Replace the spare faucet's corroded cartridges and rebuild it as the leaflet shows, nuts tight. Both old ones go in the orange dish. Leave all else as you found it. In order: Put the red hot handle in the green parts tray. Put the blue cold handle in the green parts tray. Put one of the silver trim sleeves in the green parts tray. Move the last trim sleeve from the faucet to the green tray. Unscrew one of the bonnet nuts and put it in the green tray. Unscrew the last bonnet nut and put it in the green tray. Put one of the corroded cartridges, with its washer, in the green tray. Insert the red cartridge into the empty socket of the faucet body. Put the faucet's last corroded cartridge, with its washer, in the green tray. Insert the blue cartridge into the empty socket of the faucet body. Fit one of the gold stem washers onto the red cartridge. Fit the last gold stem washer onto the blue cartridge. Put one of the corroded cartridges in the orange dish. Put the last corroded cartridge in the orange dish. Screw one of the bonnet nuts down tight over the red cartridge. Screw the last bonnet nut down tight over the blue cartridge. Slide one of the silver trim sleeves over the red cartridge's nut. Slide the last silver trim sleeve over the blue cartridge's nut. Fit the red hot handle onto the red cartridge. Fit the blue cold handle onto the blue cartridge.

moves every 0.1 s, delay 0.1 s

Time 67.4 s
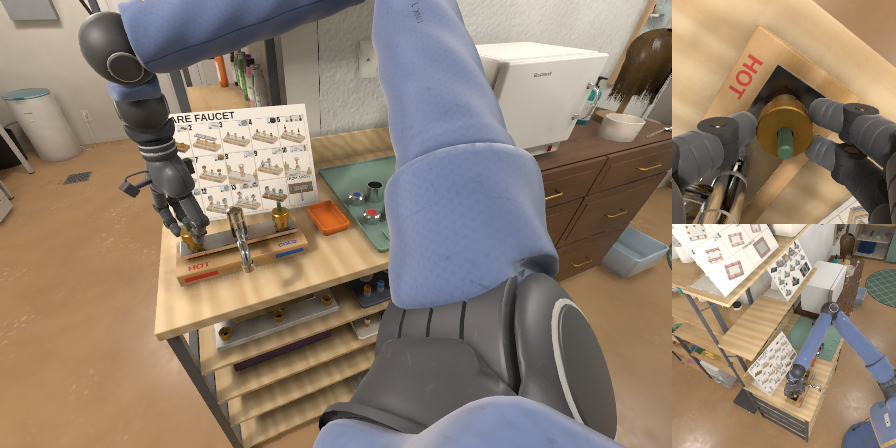C537 R420603379500600500419500558035t500469677i515527678m485526678e522486400 E444537

R501498498500466500500t500501500i500501501m500499500
R500498498500457500500t500506498i500496498m500495498e501498499
R500498499501453500500t500512496i500492497m500490497
R500498499501452500500t500515495i500489496m500488496
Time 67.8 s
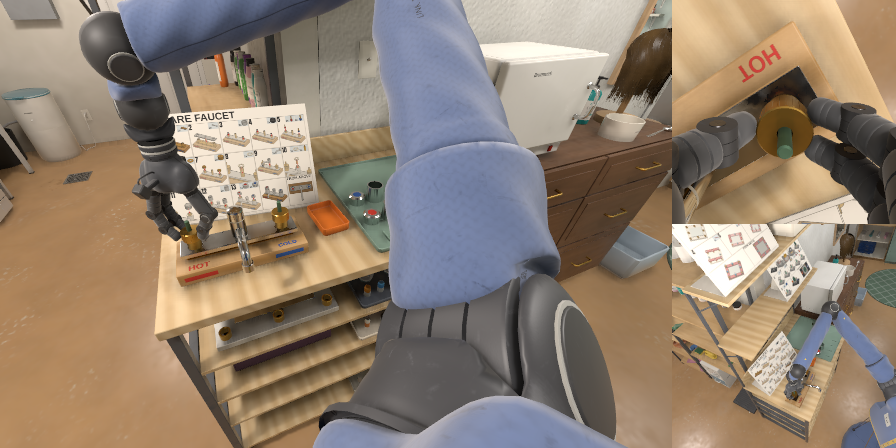C537 R420603379500600500401500514034t500469677i515526678m485526678e523484399 E444537

R500498499500452500500e501495498
R500498499500453500500t500514496m500489497e502500501
R500498500500454500500e502505504
R500498499500453500500
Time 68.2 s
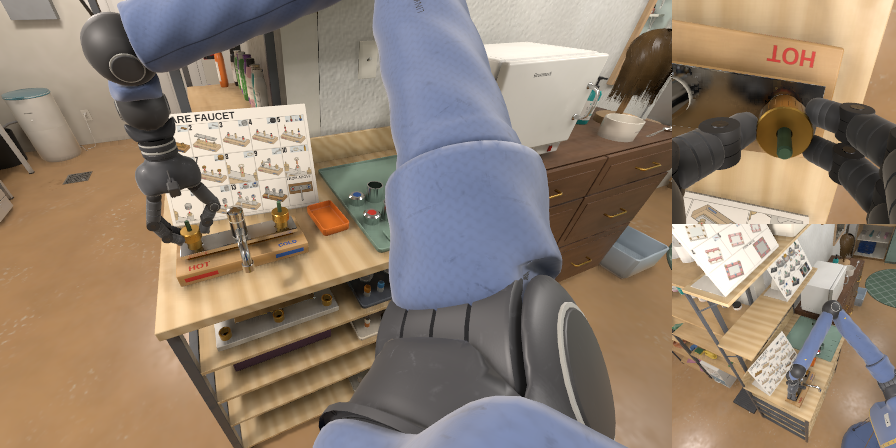C537 R420603379500600500416500446031t500471676i515524677m485525678e522482398 E444537

R500498499501453500500e500497498
R500498499501453500500
R500498499500453500500
R499498499500452500500e499495497
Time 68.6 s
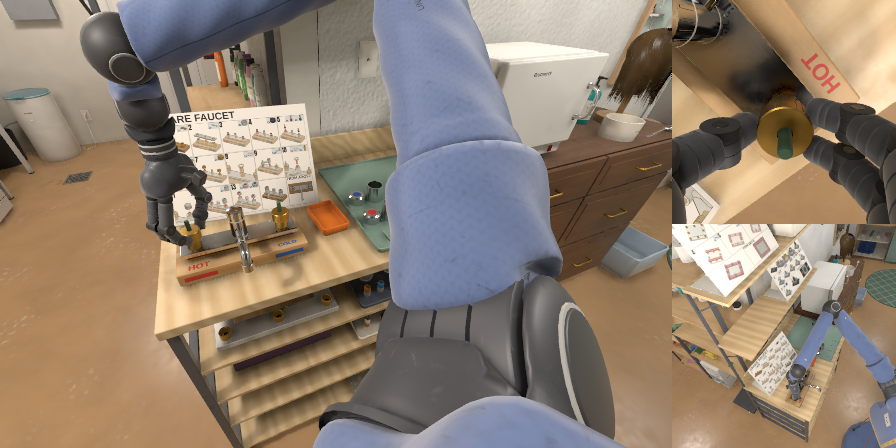C537 R420603379500600500471500404031t500471676i515525677m485525678e522480397 E444537

R499498499500452500500
R500498499501452500500
R499498498501451501500e499494496
R500498498500452501500
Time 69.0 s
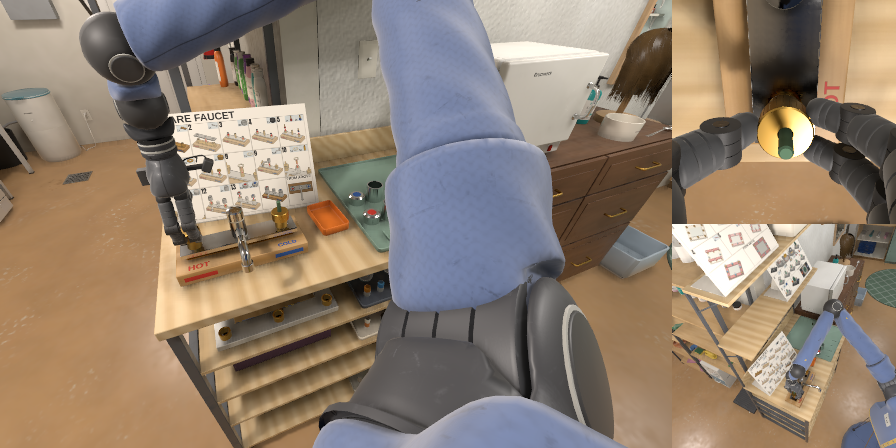C537 R420603379500600499541499409031t500472676i515525677m485525678e521476394 E444537

R500498498500453500500
R500498498501453500500e497494496
R500498498501452500500
R500498498500451500500
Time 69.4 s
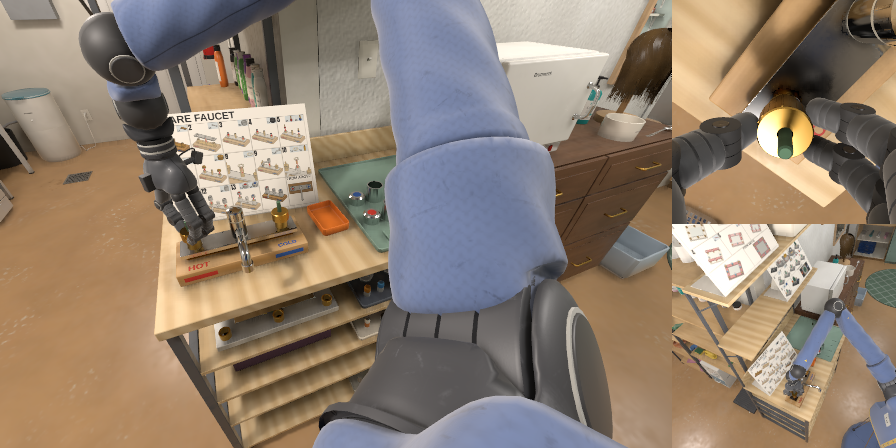C537 R420603379501600500591499458031t500472676i515525677m485525678e520473392 E444537

R500498498500452500500
R500498498500453501500e499495496
R500498498500453501500
R501498498500452500500e499495496
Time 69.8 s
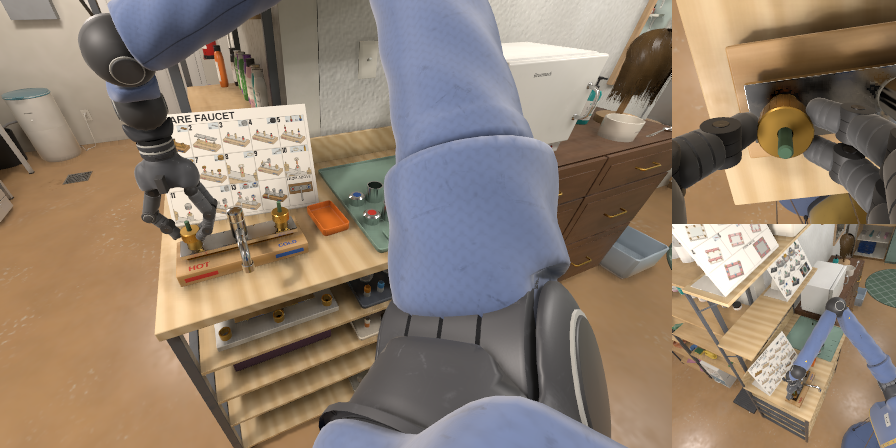C537 R420603379501600500596500528031t500472676i515525677m485525678e519469388 E444537

R500498498501451500500
R500498498500451500500
R501498498500451500500
R501498499500450501500m500487496e499494495
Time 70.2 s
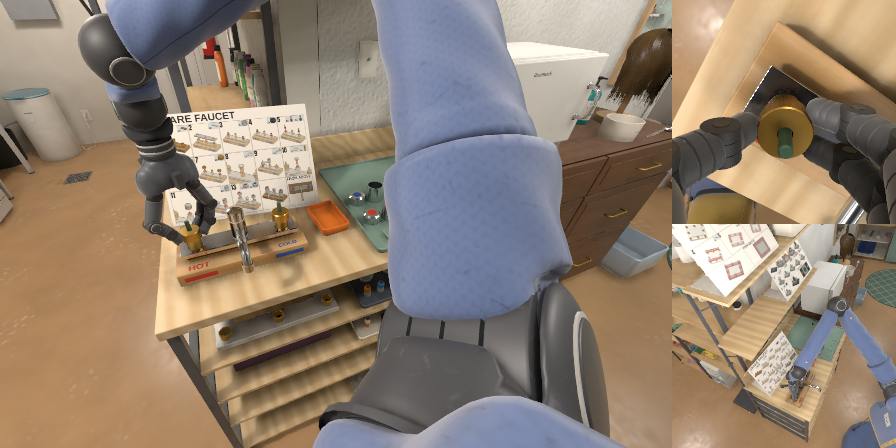C537 R420603379501600500554500584031t500472676i515525678m485525678e518465385 E444537

R501498499500450501500
R501498499500456500500
R500498498500475500500
R500498499500492500500
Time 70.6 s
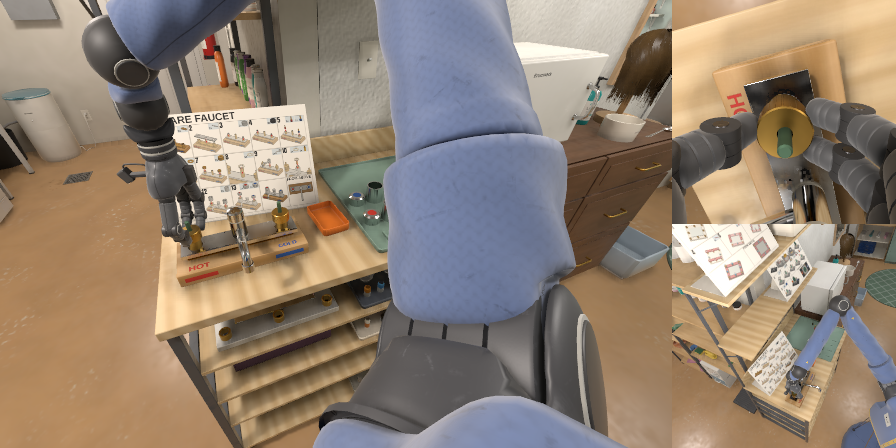C537 R420603379500600500485500599031t500472676i515525677m485525678e516461381 E444537

hold
hold
R500498498500501500500t500509498i500494499m500492498e503509508
R500498498500503500500t500502500i500499500m500498500e505513511
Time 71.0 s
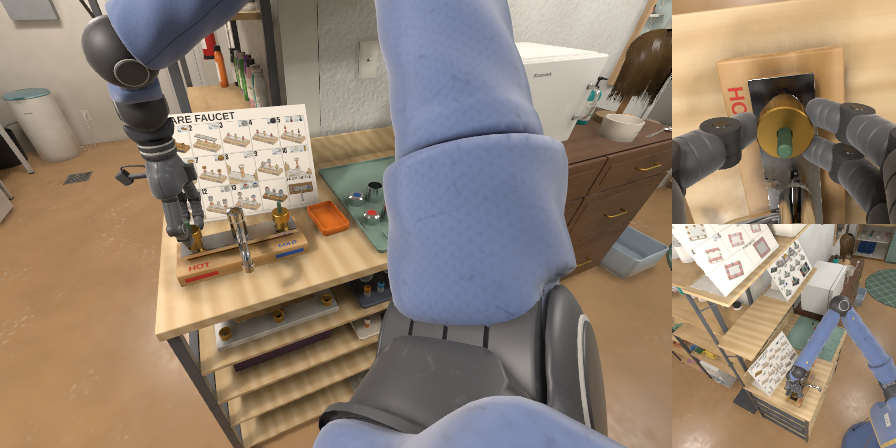C537 R420603379500600500478500598031t500471676i515525677m485525678e516460381 E444537

R501498499500510500500t500499500i500501500m500501500e504510509
R500499499500519500500t500498500i500502500m500502500
R500499498500532500500t500497499i500503499m500503499
R500499498500543500500t500495500i500506500m500506500
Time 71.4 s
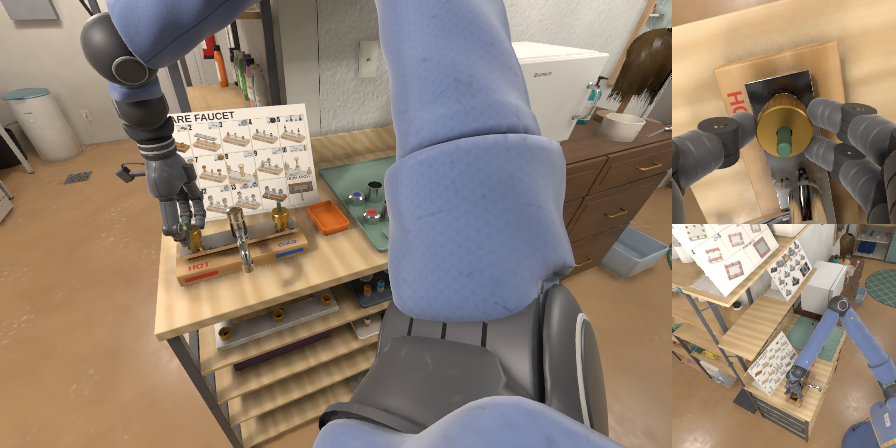C537 R420603379500600500493500600035t500469677i515526678m485527678e518463384 E444537

R500499499500548500500t500495500i500506500m500506500e503513511
R500498499500549500500t500498500
R500498499500549500500e502513511
R500499499500550500500
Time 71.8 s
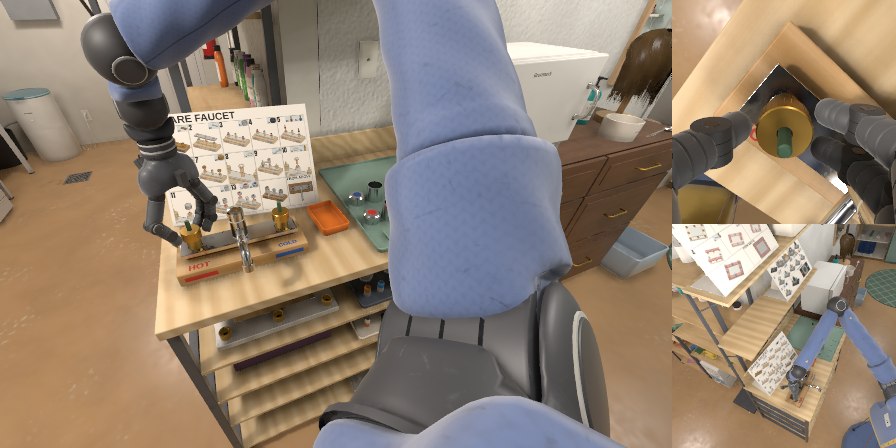C537 R420603379500600500557500582045t500464676i515532678m485532678e519467387 E444537

R500499499500550500500
R500498499500549499500e501512509
R500498498500549500500i500501500
R500499498500550500500
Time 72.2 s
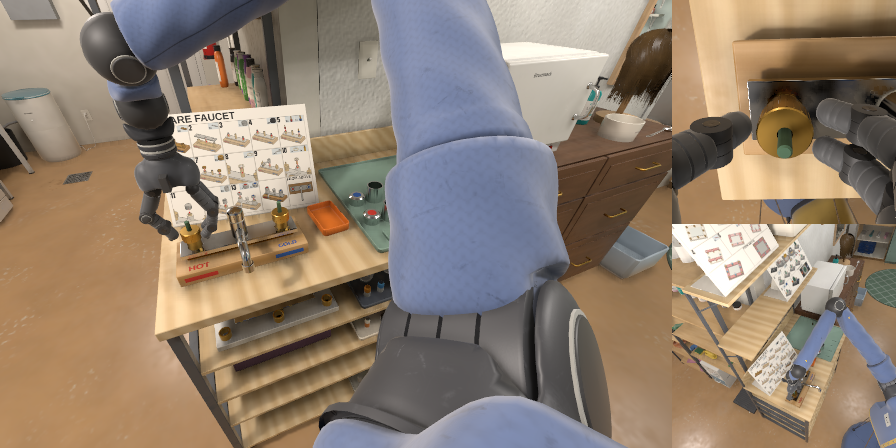C537 R420603379500600500598500522046t500465676i515533678m485533678e520471390 E444537

R501499499500549500500e502512509
R500499499500549500500
R501499499500549500500
R500498499500550500500e501512508
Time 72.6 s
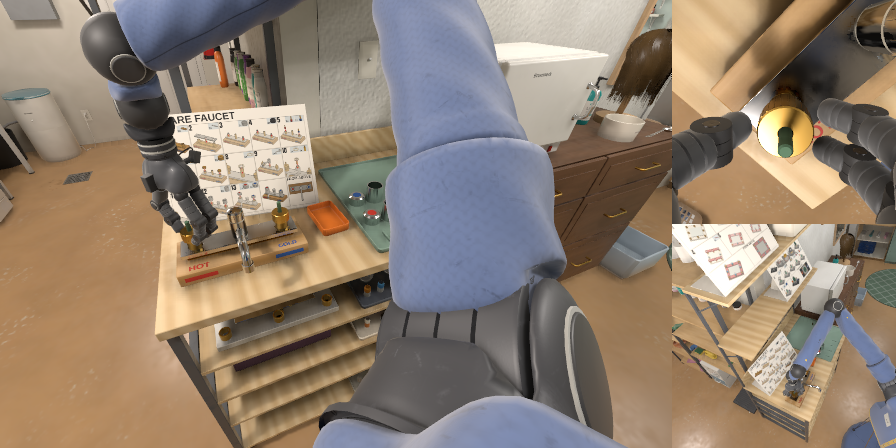C537 R420603379500600500587500450046t500465676i515533678m485533678e521476394 E444537

R501498499500549499500
R501499499500549500500
R500499498500549500500e502512507
R501499498500549500500
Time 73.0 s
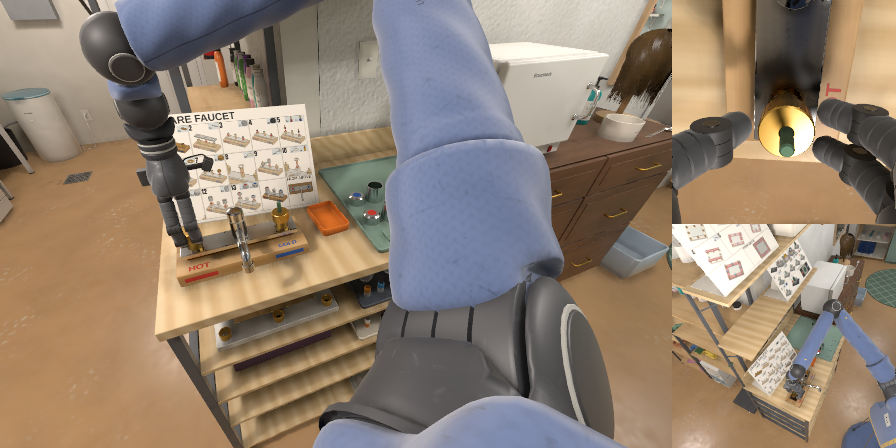C537 R420603379500600500530500405046t500465676i515534678m485533678e522479396 E444537

R501499498499549500500
R501498499500548500500e502510507
R500498499500548500500
R500499498500547500500
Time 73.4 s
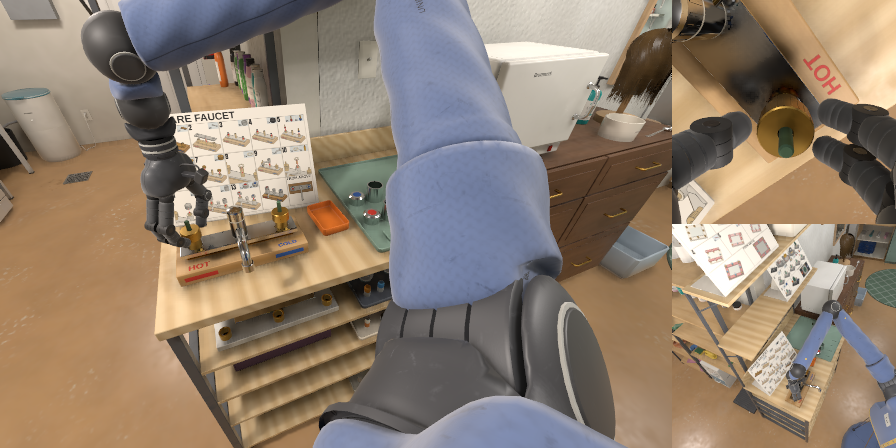C537 R420603379500600500459500409046t500465676i515534678m485533678e523483398 E444537

R500499498500547500500e502510506
R500498498500547500500
R501498498499547500500
R501499498499547500500e501509505
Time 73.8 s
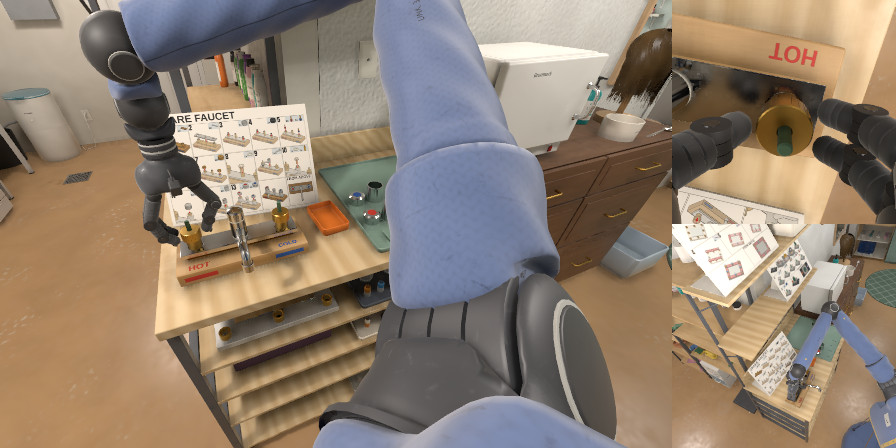C537 R420603379500600500409500458046t500465676i515534678m485533678e523485400 E444537

R500499498500547500500
R500499498500547500500e500509505
R500498498500547500500
R500498498500542500500e501509505
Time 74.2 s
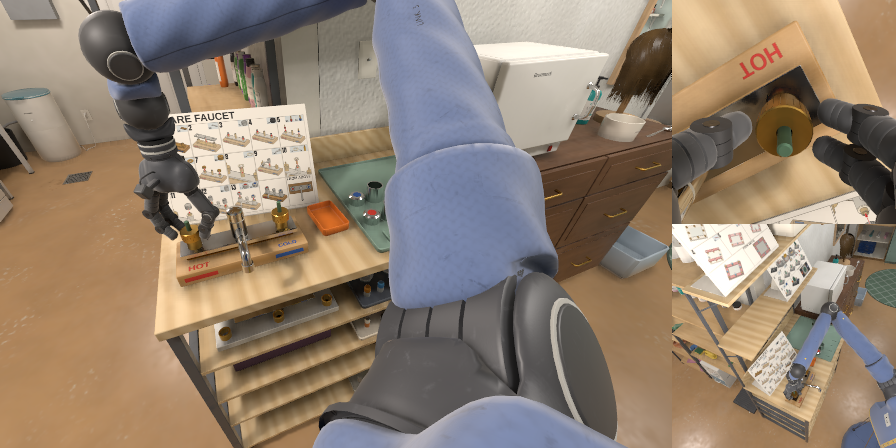C537 R420603379500600500404500527046t500465676i515534678m485533678e523488401 E444537

R500498498500526500500
hold
hold
Rm500499500
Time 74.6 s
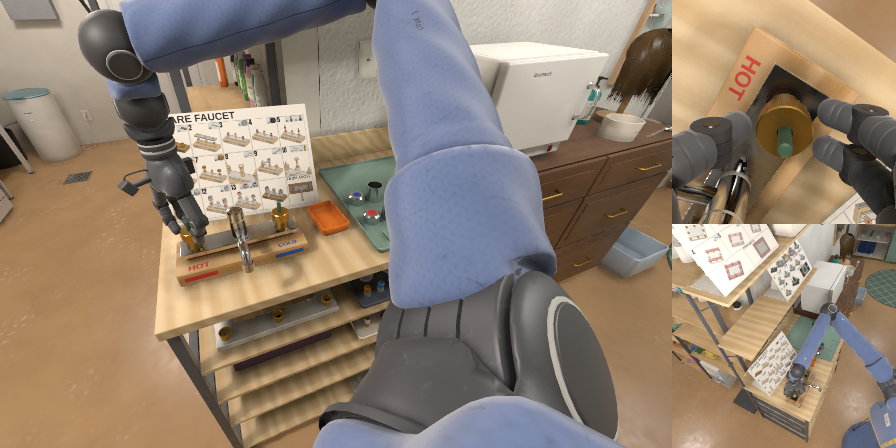C537 R420603379500600500422500563046t500465676i515534678m485533678e523490402 E444537

R500499499500499500500t500504500i500496500m500495500e500498499
R500499499500498500500e500494497
R501498499500498500500t500504500i500496500m500495500e499492495
R501498498500498500500t500504500i500496500m500495500e501493496
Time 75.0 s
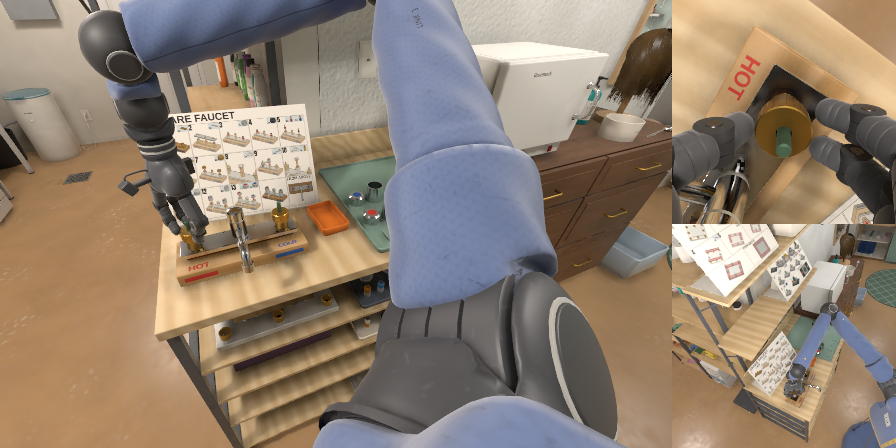C537 R420603379500600500421500561040t500468676i515531678m485530678e523488401 E444537

R500498498500498500500t500504500i500496500m500495500e500496498
R500499499500496500500t500504500i500496500m500495500
R500499499501487500500t500499500i500496500m500500499
R500498499501477500500i500500501m500501500
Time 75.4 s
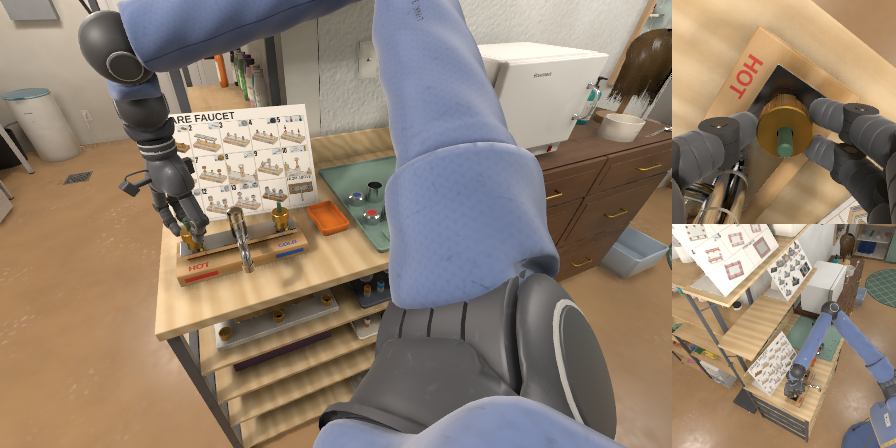C537 R420603379500600500419500558034t500470677i515527678m485526678e523485400 E444537

R500498499500465500500t500506498i500497499m500495498
R501498499500456500500t500513497i500494498m500490498e502499499
R501498499500453500500t500517495i500490496m500487496
R500498499500452500500i500490497
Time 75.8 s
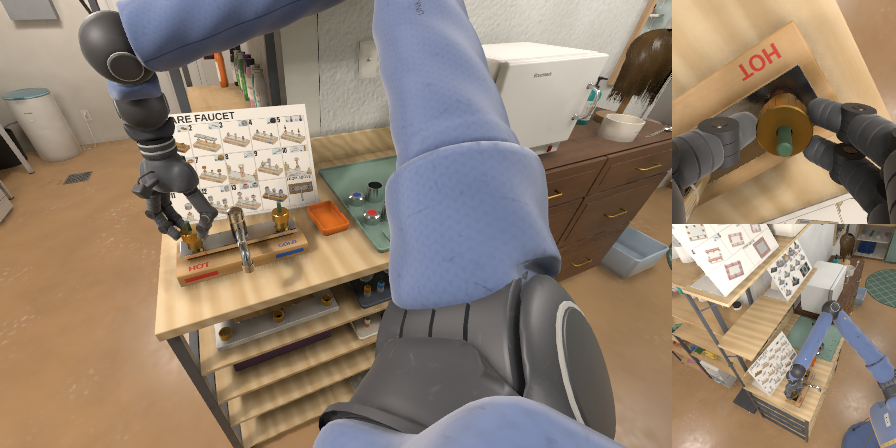C537 R420603379500600500401500513032t500471676i515526678m485525678e523483398 E444537

R500498499500452500500i500489497e501501501
R500497498500454501500e502505503
R500497499500455500500i500490497
R500497498501454500500e499496498
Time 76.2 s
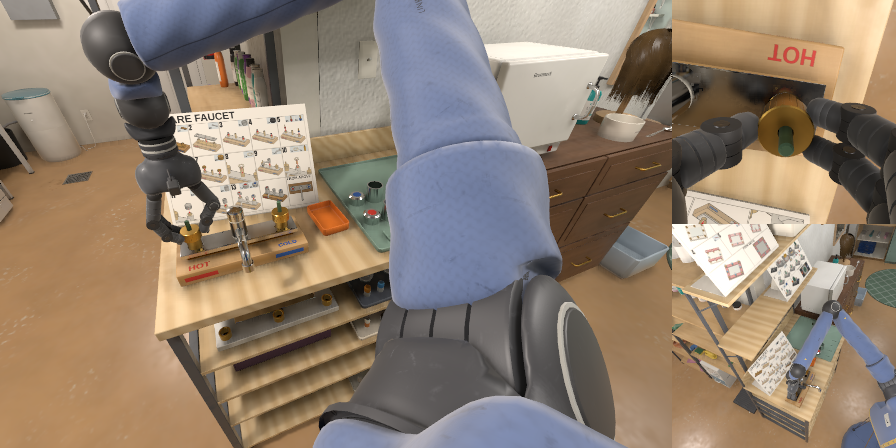C537 R420603379500600499416499446031t500472676i515525678m485525678e523482398 E444537

R500497498501453500500
R500497499500452500500
R500497498500452500500e500495497
R500497498500452500500
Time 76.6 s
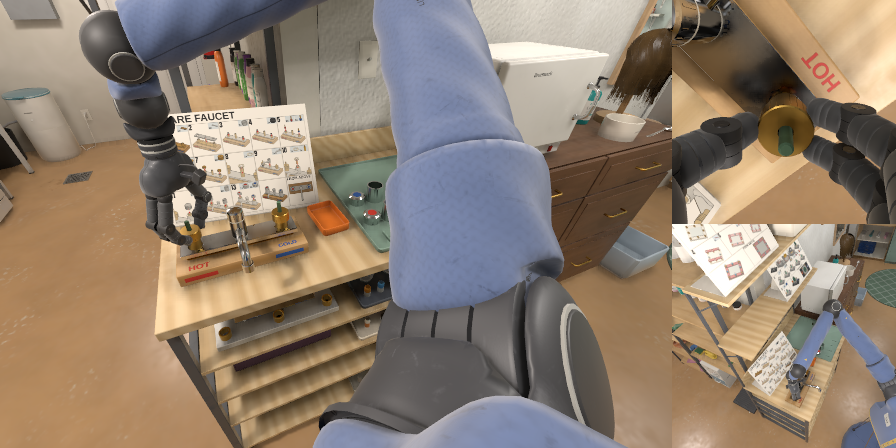C537 R420603379500600500471500404031t500472676i515525678m485525678e522479395 E444537

R500497498500452500500
R500497498501452501500e499494496
R500497498501452501500
R500497499500452500500
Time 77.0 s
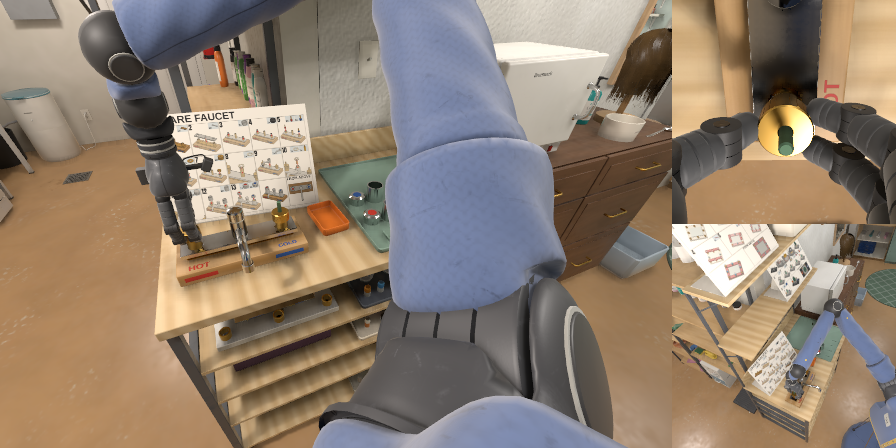C537 R420603379500600500541500409031t500472676i515525678m485525678e521475393 E444537

R500497499500452500500e498494495
R500496498500452500500
R501496498501452500500
R501497499501452500500e498493495
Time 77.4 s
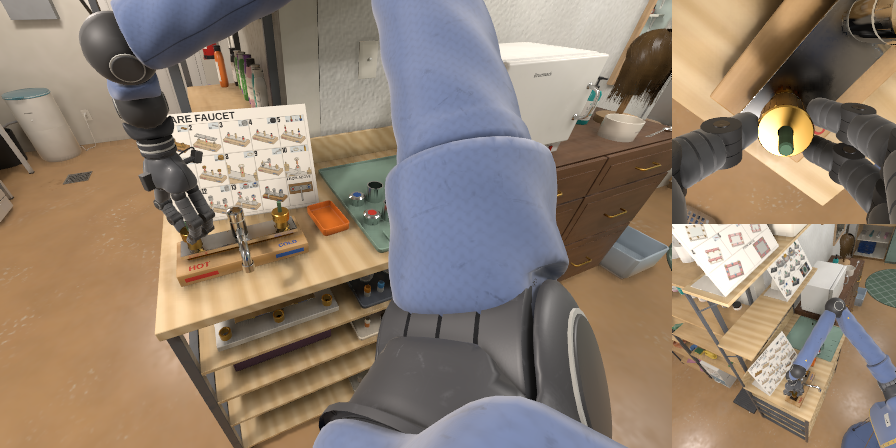C537 R420602379500600499591499459031t500472676i515525678m485525678e520471390 E444537

R500496498500451500500
R500496499500452500500
R500496499500452501500
R501496499500453501500e500494495
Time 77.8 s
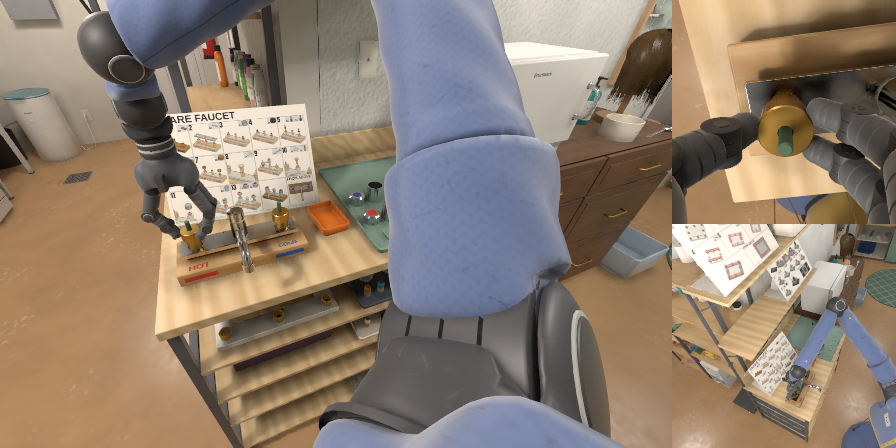C537 R420602379501600500598499521031t500472676i515525678m485525678e519467387 E444537

R500496499501452500500e499494495
R500496499501463500500e498495495
R500498498500481500500
hold
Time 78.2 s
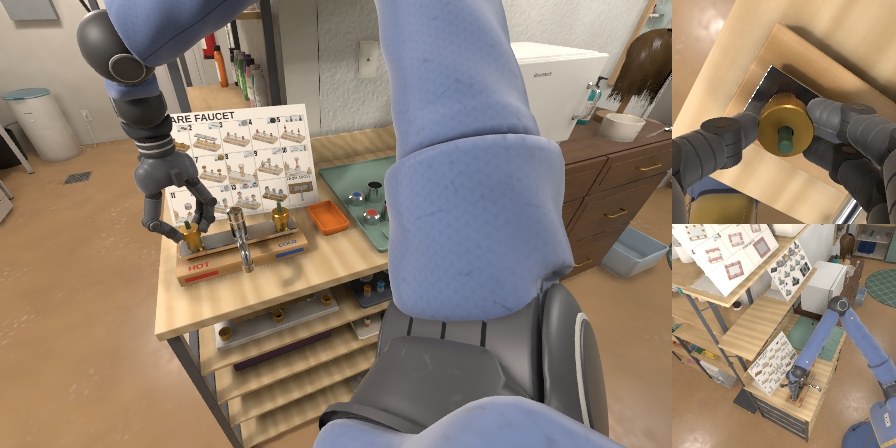C537 R420602379500600500558499582031t500472676i515525678m485525678e518463384 E444537

hold
R501486499500503500500e508509509
R501472499500505500500e516516515
R503464500500508500500e519518516
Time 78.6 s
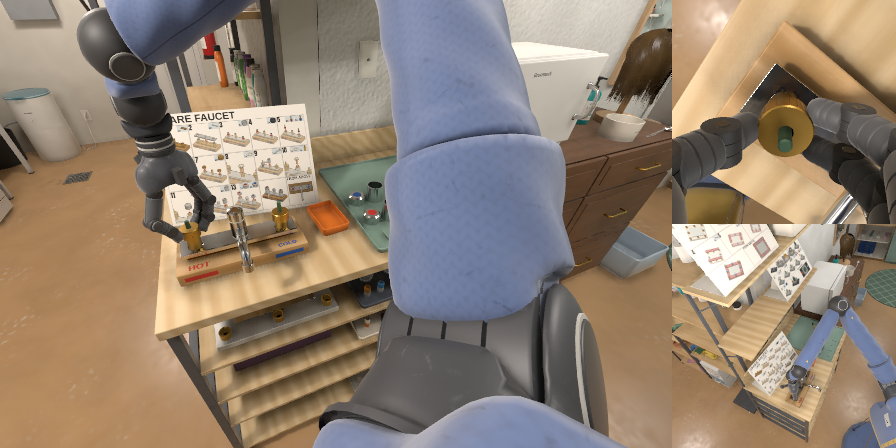C537 R420600379500600500555500583031t500472676i515525678m485525678e520464385 E444537

R506463502500511500500e518511510
R517471510500514500500e524506505
R528481519500515499500e532507505
R536492526500517499500e537513507
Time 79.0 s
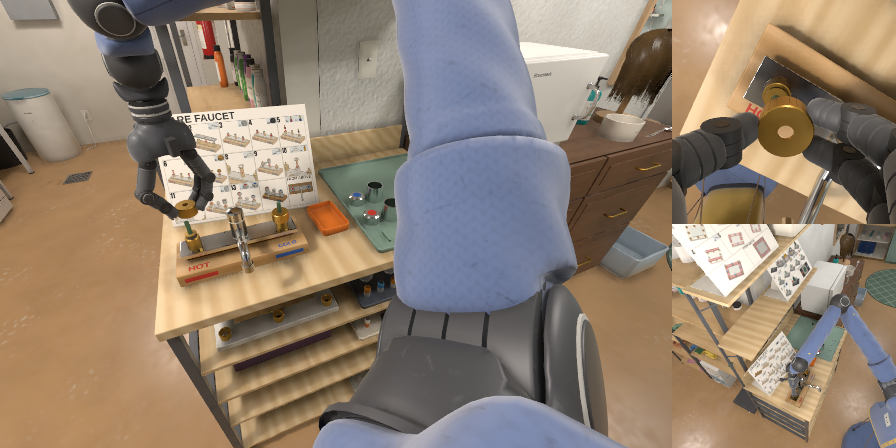C537 R422587380499600500565501576031t500472676i515525678m485525678e530469389 E444537

R539497528500519499500e538513506
R538499527501519499500e535503498
R536499526501519499500e532499495
R534499525501519499500e529496492
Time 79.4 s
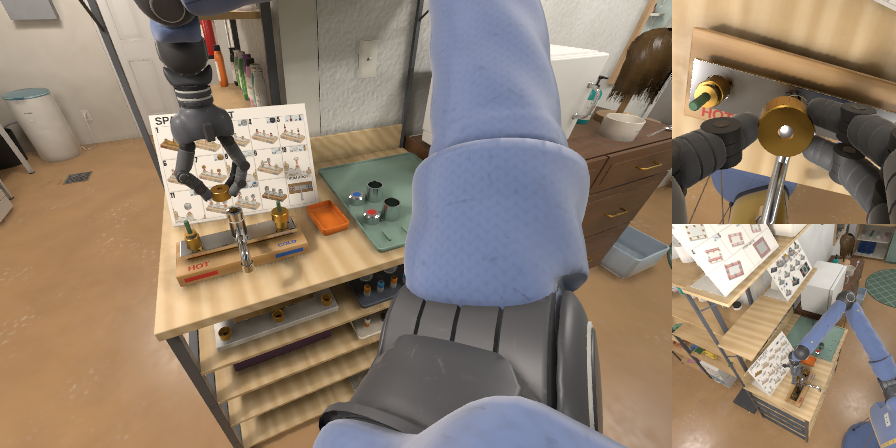C537 R439584393500600499584501554031t500472676i515525678m485525678e546472390 E444537

R534500525501519499500e527499493
R532502525501519499500e525503496
R531504525500519499500e524504497
R530505524500519499500e520498493
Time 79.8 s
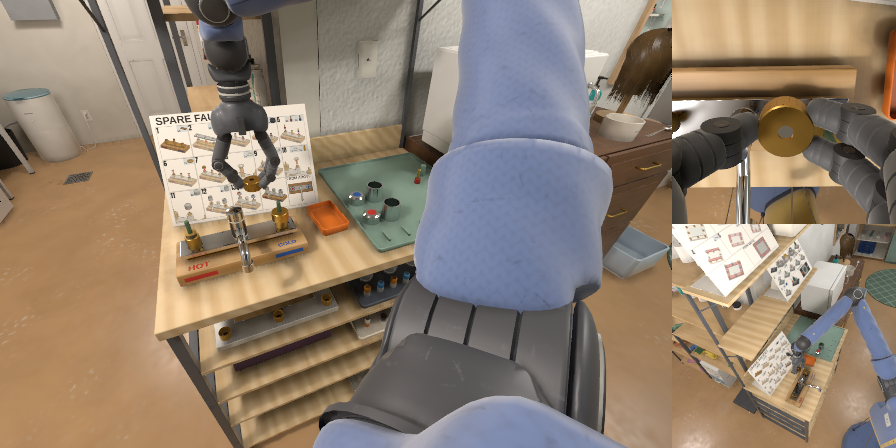C537 R453585405500600500596500528031t500472676i515525678m485525678e559472388 E444537

R530505523501518500500e519499493
R530504523501518499500
R530504524501519499500
R529505525501519499500e515503496
